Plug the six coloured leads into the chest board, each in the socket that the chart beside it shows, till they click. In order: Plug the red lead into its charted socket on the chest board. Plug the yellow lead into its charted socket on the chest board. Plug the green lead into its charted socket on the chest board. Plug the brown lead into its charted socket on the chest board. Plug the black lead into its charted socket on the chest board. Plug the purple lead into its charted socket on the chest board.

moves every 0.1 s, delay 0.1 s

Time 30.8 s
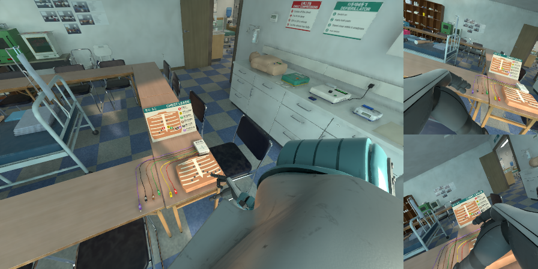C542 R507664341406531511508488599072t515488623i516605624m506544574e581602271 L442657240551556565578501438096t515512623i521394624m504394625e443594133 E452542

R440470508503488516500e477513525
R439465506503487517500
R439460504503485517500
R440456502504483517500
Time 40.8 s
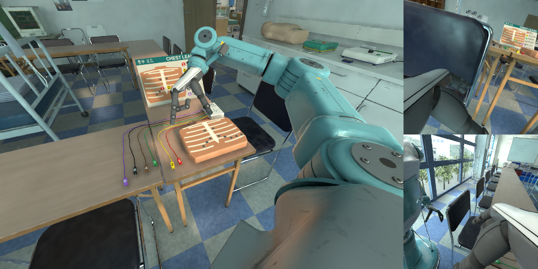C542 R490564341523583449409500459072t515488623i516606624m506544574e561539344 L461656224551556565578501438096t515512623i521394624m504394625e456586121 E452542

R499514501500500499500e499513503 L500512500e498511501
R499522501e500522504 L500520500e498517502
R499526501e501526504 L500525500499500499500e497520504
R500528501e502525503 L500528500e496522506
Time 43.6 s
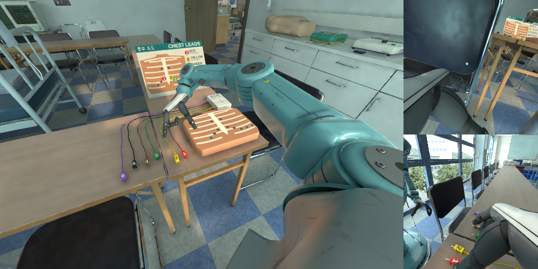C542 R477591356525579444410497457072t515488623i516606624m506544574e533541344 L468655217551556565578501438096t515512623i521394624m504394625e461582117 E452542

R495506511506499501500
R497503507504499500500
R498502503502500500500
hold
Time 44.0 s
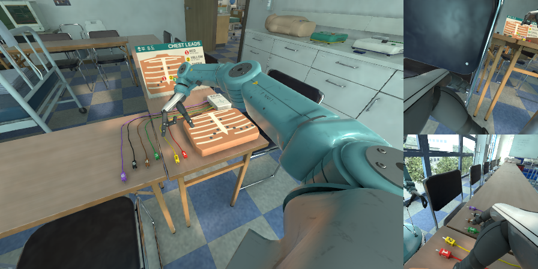C542 R475593360525583450410500456072t515488623i516606624m506544574e526541343 L468655217551556565578501438096t515512623i521394624m504394625e461582117 E452542

hold
hold
R504503496t500505501i500496501
R507507492t500507501i500493501
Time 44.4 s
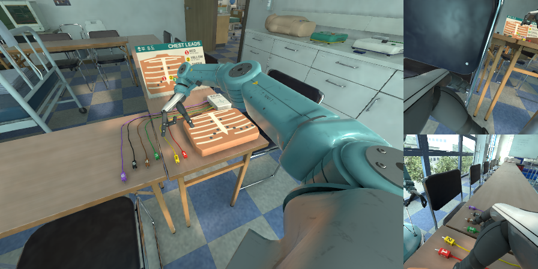C542 R475593360524583450410500456072t515488623i516606624m506544574e526542343 L468655217551556565578501438096t515512623i521394624m504394625e461582117 E452542

R510510490t500512501i500489501
R509512490t500513500i500486500
R509512491t500512500i500487500
R509513491t500512500i500487500
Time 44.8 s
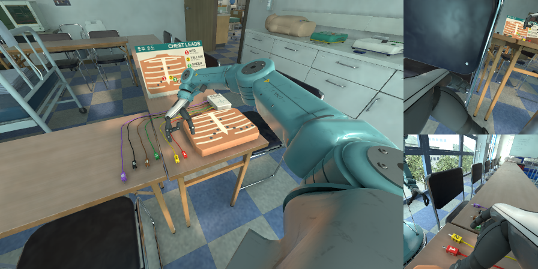C542 R479598356525583450410500456050t515502624i516590625m506544574e534541345 L468655217551556565578501438096t515512623i521394624m504394625e461582117 E452542

R508514492t500514500i500487500
R507515493t500513500i500488500
R505513494t500511500i500488500
R504510496t500509500i500490500
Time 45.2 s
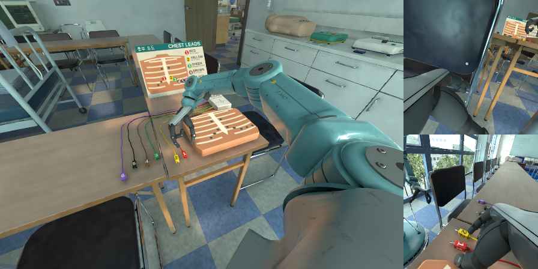C542 R482604353524583450410500456027t515517624i516575625m506544574e539542345 L468655217551556565578501438096t515512623i521394624m504394625e461582117 E452542

R502506498t499508500i499496500
Rt500502500i499497500
Rt500503500
Rt501507498i501491498m500500499
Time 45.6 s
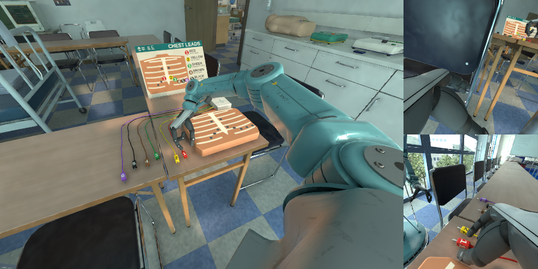C542 R483606352524583450410500456016t515525624i515568625m506544574e540543345 L468655217551556565578501438096t515512623i521394624m504394625e461582117 E452542

Rt500502500i500499500m500500501
R499501498t500507498i501493498m500500499
R498502497500499499500t499498501i499504501m500500501
R498503496t500498501
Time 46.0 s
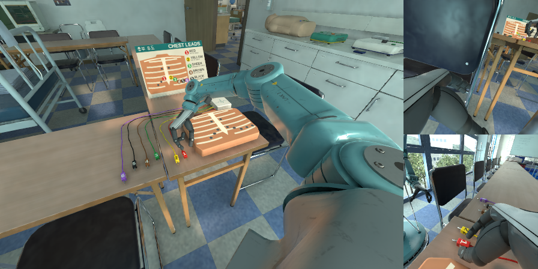C542 R483606351525583450410500456008t515530623i516562624m506544574e541543345 L468655217551556565578501438096t515512623i521394624m504394625e461582117 E452542

R498503496
R498503496
R498502496
R498502496
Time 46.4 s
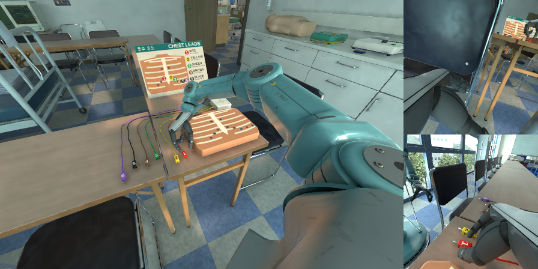C542 R482607350526583450411501455013t515527625i515567625m506544575e540543345 L468655217551556565578501438096t515512623i521394624m504394625e461582117 E452542

R498503497
R499504498499499500500
R499505498
R499505499
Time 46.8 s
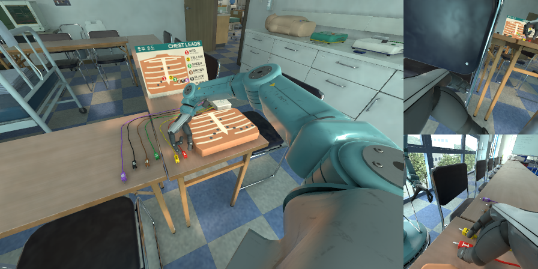C542 R481609348526582450411500455013t515527625i515567625m506544575e540544345 L468655217551556565578501438096t515512623i521394624m504394625e461582117 E452542

R500505500
R500505500
R500505500
R500505500
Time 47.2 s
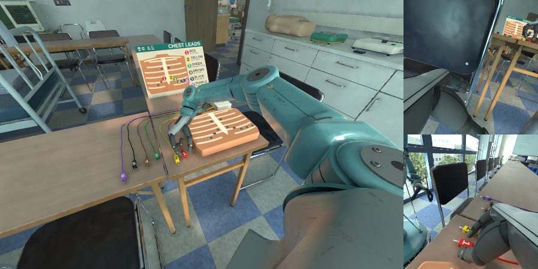C542 R481611348526582450411500455013t515527625i515567625m506544575e539545345 L468655217551556565578501438096t515512623i521394624m504394625e461582117 E452542

R500504500
R500503500
R500503500
R500504500
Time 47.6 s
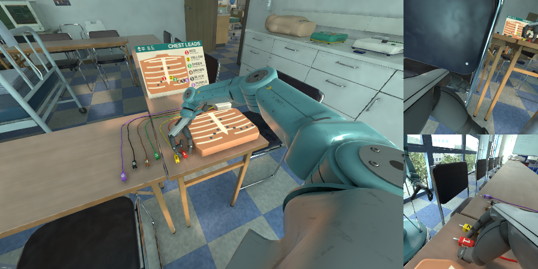C542 R481612348526582450411500455013t515527625i515567625m506544575e538546345 L468655217551556565578501438096t515512623i521394624m504394625e461582117 E452542

R500504500
R500504500
R500505500
R500500500
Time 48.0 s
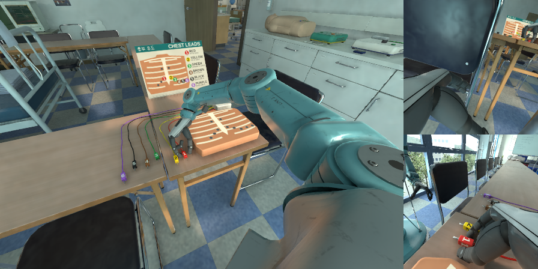C542 R481613348526582450411500455013t516527625i515567625m506544575e538547345 L468655217551556565578501438096t515512623i521394624m504394625e461582117 E452542

Rt498500499
hold
Rt499500500
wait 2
R499501499t500503500i500496500
R499501498501500501500t500505500i500495500
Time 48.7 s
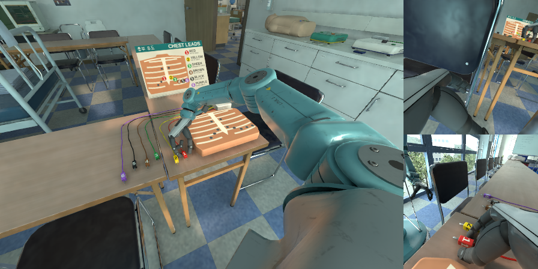C542 R481613348526582450411500455013t515527624i515567625m506544575e538547345 L468655217551556565578501438096t515512623i521394624m504394625e461582117 E452542

Ri501495500
R500501500t500505500i501495500
Rt499505500i500495500
Rt499505500i500495500
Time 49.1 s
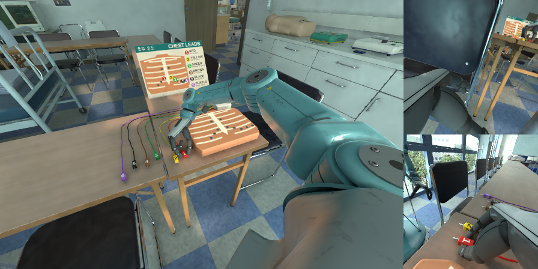C542 R481613348525583450411500455007t516531625i516561626m506544575e538546345 L468655217551556565578501438096t515512623i521394624m504394625e461582117 E452542

Rt499505500i501494500
Rt500509497i502492497m500500499
R500500500t501524490i504477489m500500497
R501492500t504537480i507465479
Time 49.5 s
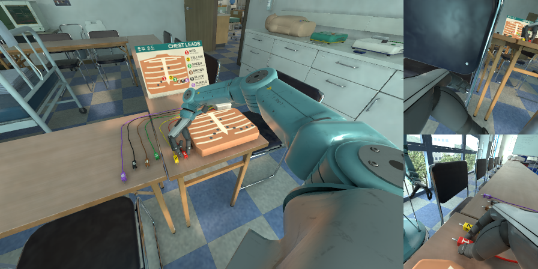C542 R481613348525583450411500455003t516533625i516558626m506544575e538546345 L468655217551556565578501438096t515512623i521394624m504394625e461582117 E452542

R502482501501500501500t504537480i506465479m500500497
R502475501504499504500t504529487i503471485m500500497
R503472501507497506500t505522492i503478490m500500497
R503473500510496509500t505517494i503482493m500500497
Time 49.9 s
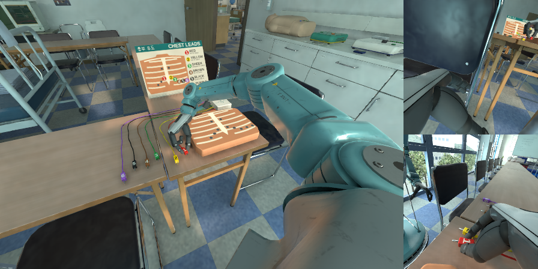C542 R481608348524584452411500454000t514536624i517557625m506544571e542543345 L468655217551556565578501438096t515512623i521394624m504394625e461582117 E452542

R504475500512496511500m500500497
R505477501513496512500t504519493m500500497
R506477502514496512500
R508478503514496512500t503518494m500500497
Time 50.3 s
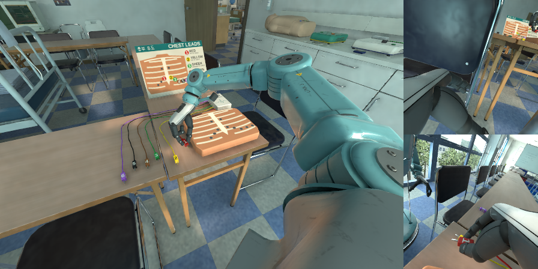C542 R482596349512594469415495448001t516535624i518558626m506544567e554536344 L468655217551556565578501438096t515512623i521394624m504394625e461582117 E452542

R510480504514495513500
R513482506513495513500
R514484507513495512500t504518493i501482492m500501498
R516487509514496512500
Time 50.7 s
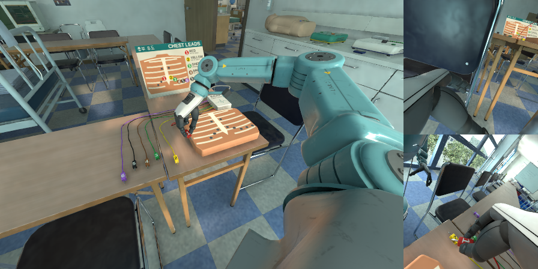C542 R486588352495599490420490441001t516535624i518558626m506544564e568535341 L468655217551556565578501438096t515512623i521394624m504394625e461582117 E452542

R517490510514496512500
R519494511514495512500
R519496511514495512500
R520499511513496512500
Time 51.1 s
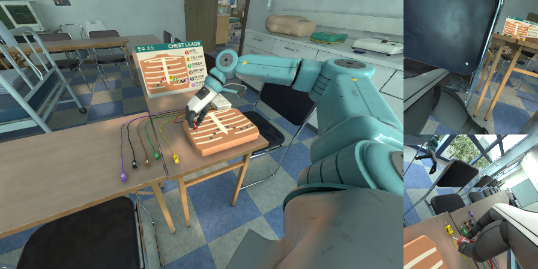C542 R493583357478597510426490434002t518535624i516557625m506545563e580538335 L468655217551556565578501438096t515512623i521394624m504394625e461582117 E452542

R520500512513496512500
R520501512514495512500
R519502512514495512500
R519503512514496512500
